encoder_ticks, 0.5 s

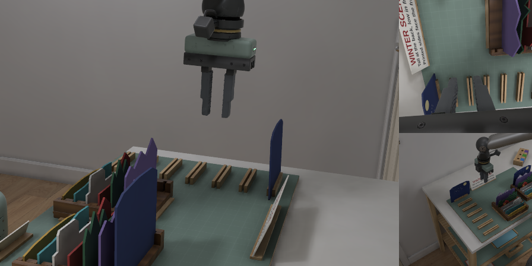R joints -6 26 38 90 -16 70 -43, 475 289 178, -1 -1 -100, -100 0 1, 23. Torso joints 417. Base. Camera 694 -639 413, -25 93 -28, 96 27 5
1980,2345,2477,3077,1860,2843,1555,23,417,0,0,2048

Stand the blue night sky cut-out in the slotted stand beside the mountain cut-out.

1842,2546,2435,2758,1786,2963,1573,23,417,0,0,2048
